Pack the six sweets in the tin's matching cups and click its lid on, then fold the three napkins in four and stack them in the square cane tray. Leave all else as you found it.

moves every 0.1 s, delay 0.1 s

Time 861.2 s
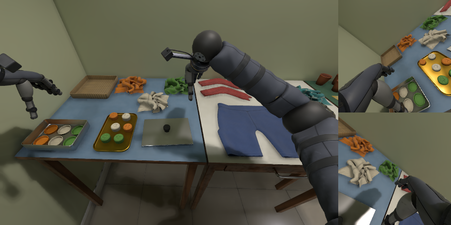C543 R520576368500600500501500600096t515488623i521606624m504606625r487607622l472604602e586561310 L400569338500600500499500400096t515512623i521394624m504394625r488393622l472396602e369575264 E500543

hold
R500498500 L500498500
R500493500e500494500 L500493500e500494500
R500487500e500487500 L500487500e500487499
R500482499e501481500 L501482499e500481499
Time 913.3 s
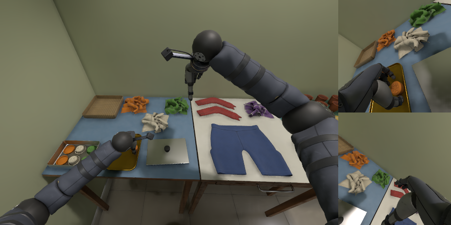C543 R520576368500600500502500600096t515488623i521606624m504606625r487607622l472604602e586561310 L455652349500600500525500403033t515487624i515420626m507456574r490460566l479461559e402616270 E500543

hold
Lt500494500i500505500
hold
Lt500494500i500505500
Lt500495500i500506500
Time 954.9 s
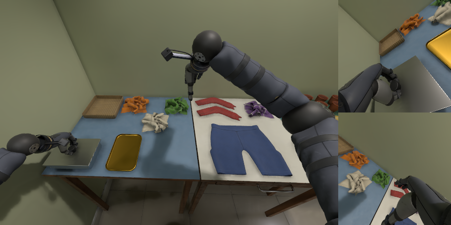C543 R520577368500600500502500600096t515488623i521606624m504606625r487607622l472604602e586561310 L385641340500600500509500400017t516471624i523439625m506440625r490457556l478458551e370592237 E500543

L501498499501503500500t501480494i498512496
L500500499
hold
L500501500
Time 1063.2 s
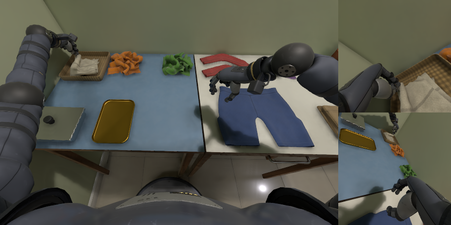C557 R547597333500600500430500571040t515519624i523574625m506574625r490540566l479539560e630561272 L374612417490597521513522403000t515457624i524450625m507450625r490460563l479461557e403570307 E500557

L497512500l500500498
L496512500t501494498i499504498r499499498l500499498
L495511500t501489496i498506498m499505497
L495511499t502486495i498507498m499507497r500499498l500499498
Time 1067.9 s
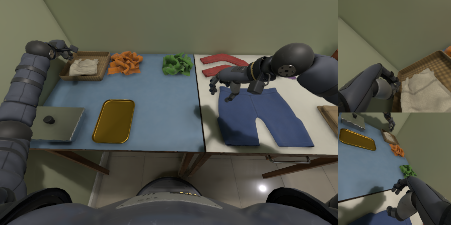C557 R547597333500600500430500571040t515519624i523574625m506574625r490540566l479539560e630561272 L372609405483593533524536410000t515460624i525445626m505445625r490459561l478460556e389586289 E500557

L498504500490505497500i500488500r500500502l501501503
L498505500488505496500t500506500i499494499r500500502l500500502
L498505500488506495500r500500502
L498506500489506496500t499500500i499500499m500500499
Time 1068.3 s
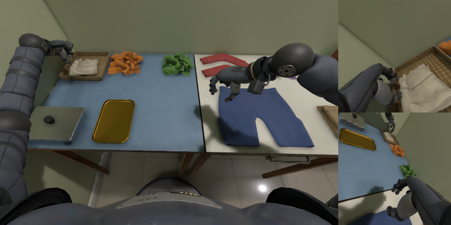C557 R547597333500600500430500571040t515519624i523574625m506574625r490540566l479539560e630561272 L372611404491598518518519404029t515475624i525432626m506431626r490459564l479461559e392580295 E500557

L498508500491504497500r500501501
L498510500494502498500t500499500r500501501
L498512500496501499500
L498513500498500500500
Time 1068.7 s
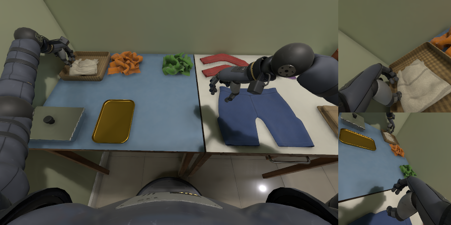C557 R547597333500600500430500571040t515519624i523574625m506574625r490540566l479539560e630561272 L371615404496600506513507401028t515475624i524432625m506432625r490459565l478461560e395575301 E500557

L498513500
L498513500
L499511500
L499508500
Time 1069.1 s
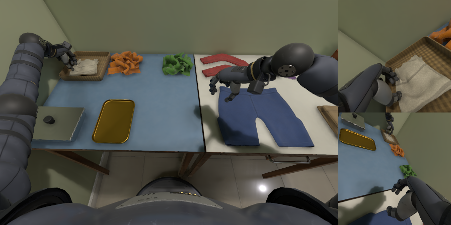C557 R547597333500600500430500571040t515519624i523574625m506574625r490540566l479539560e630561272 L370621404496600505513505401028t515475624i524432625m506432625r490460566l478461560e397576301 E500557

L499506500
hold
L500503500499500500500
hold
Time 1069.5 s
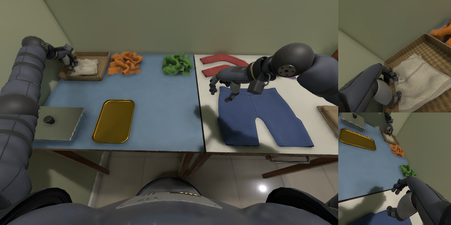C557 R547597333500600500430500571040t515519624i523574625m506574625r490540566l479539560e629561272 L370622404496600505513506401027t515474624i524432625m506432625r490460566l478461560e397575302 E500557

Lt500501500
Li500500501
hold
Lm500500501
Li499500500
Lt500501501
hold
Li500499500
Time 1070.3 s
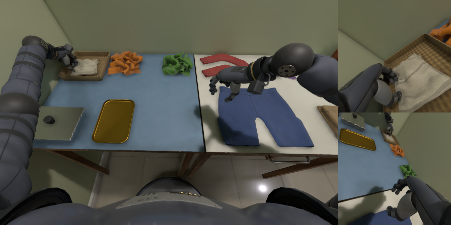C557 R547597333500600500430500571040t515519624i523574625m506574625r490540566l479539560e629561272 L370622404496600505513505401028t515475625i523432626m506432626r490460566l478461560e397575302 E500557

L499501499m500500499
L500499499
L500492500i501500500
L500484500t501501500
L502478499
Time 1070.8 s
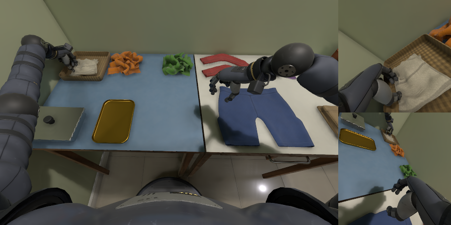C557 R547597333500600500430500571040t515519624i523574625m506574625r490540566l479539560e630561272 L370620404496600504513505401028t515475625i524432626m506432625r490460566l478461560e397575301 E500557

L504476498t500500499
L508476496501502500500
L513478494503505499500e486504487
L516480492504506498500
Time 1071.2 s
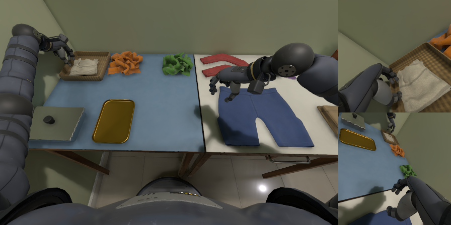C557 R547597333500600500430500571040t515519624i523574625m506574625r490540566l479539560e630561272 L373610403496600506511506401028t515475624i524432626m506432625r490460566l478461560e392575298 E500557

L517481492504507498500
L516483493504506498500
L513487494503504499500
L508491496502503499500
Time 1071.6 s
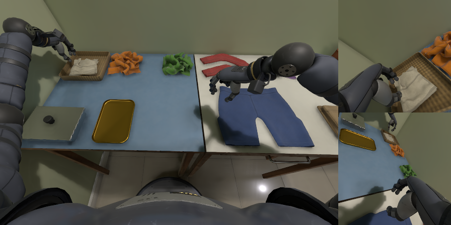C557 R547597333500600500430500571040t515519624i523574625m506574625r490540566l479539560e630561272 L380602400499599513502513401028t515475624i524432626m506432625r490460566l478461560e388577293 E500557

L505495497
L503497499500501500500
L501498500500501500500
hold
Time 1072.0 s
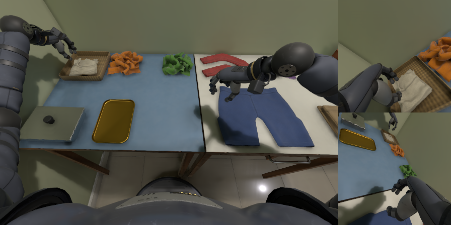C557 R547597333500600500430500571040t515519624i523574625m506574625r490540566l479539560e630561272 L382599399500599514500514401028t515475624i524432626m506432625r490460566l478461560e387577292 E500557

L500500500
Li500502499
L500501501t500496500i500506499m500504500
L501502503i500506500
L503504506501499500500m500504500
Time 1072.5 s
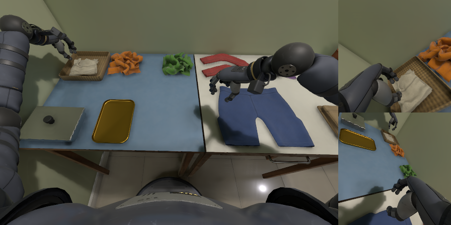C557 R547597333500600500430500571040t515519624i523574625m506574625r490540566l479539560e630561272 L382600399500599514500514401024t515474624i524435625m506434625r490460566l478461560e388577293 E500557

L504506510502499500500t500497500i500504500m500504500
L504509513502499500500t500497500i500505500m500504500
L505510516503498500500t500497500i500505500m500504500
L506511517503498500500t500496500i500505500m500504500
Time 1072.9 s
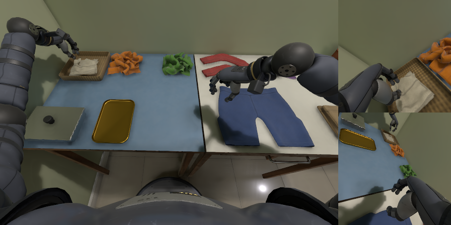C557 R547597333500600500430500571040t515519624i523574625m506574625r490540566l479539560e630561272 L384603404500599516501516401015t515470624i524441625m506439625r490460566l478461560e392578296 E500557

L505510517503498500500t500496500i500505500m500504500
L505510516503498501500t500496500i500505500m500504500
L506512515503498501500t500496500i500505500m500504500
L505514513503499500500t500496500m500504500
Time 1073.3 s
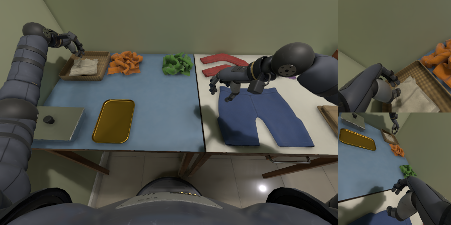C557 R547597333500600500430500571040t515519624i523574625m506574625r490540566l479539560e630561272 L386608412499598521504521402005t515465624i524447626m506443625r490460566l478461560e397578301 E500557

L503517511t500496500m500504500
L503519508t500496500m500504500
L503520505t499496500m500503500
L502518502t499496500
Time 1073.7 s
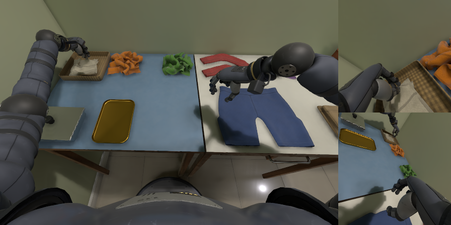C557 R547597333500600500430500571040t515519624i523574625m506574625r490540566l479539560e630561272 L388615416499597522504522403000t516461624i524449626m506448625r490460566l478461560e402578304 E500557

L500515500t500499500i499502500
L500511500t501494498i499504499m500503499r500500499l501500499
L500507500t501489496i498508497m500506497r500500497l501500497
Lt501486495i498509497m499507497
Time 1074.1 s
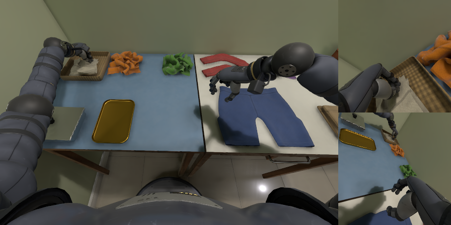C557 R547597333500600500430500571040t515519624i523574625m506574625r490540566l479539560e630561272 L388622417499597523505523403000t515459624i524450626m506450625r490460565l479461559e404579304 E500557

Lr500500497
Lr500500497l501500497
L500500500t502487495i497507497m500506497
Lr500500497
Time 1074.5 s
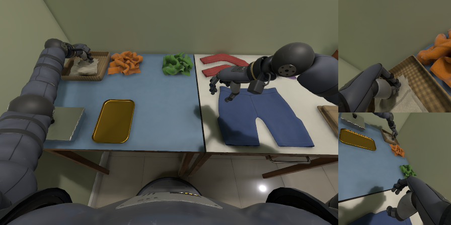C557 R547597333500600500430500571040t515519624i523574625m506574625r490540566l479539560e630561272 L388622416499597523505523403000t515457624i524452625m505451625r490460561l479461556e404580304 E500557

Lr500499497l500500498
L502499499l500500498
L504499497r500499498l500499498
L505500496r500499498
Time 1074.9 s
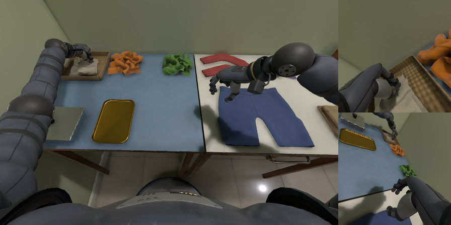C557 R547597333500600500430500571040t515519624i523574625m506574625r490540566l479539560e630561272 L389622416499597523505523403000t515457624i524452625m506451625r490459558l479461553e403581303 E500557

L505501496l500499499
L506501497r500499499l500499499
L506500497
L505500496r499499499l500499499
